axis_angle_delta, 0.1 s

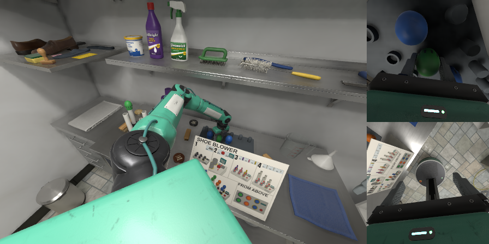R 500 -38 458, 0 0 -100, 0 -100 0, 110. L 606 562 34, 0 0 -100, 100 -4 0, 49. Base. Head 65 40. Camera 93 79 757, 32 69 -65, 91 -42 0

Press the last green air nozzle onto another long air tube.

right rotation: -0.99 0.10 -0.04 0.1
left position: 0.0 0.0 0.1; rotation: -0.71 0.68 -0.16 0.1; gripper: 1.0
base: 0.0 0.0 0.0
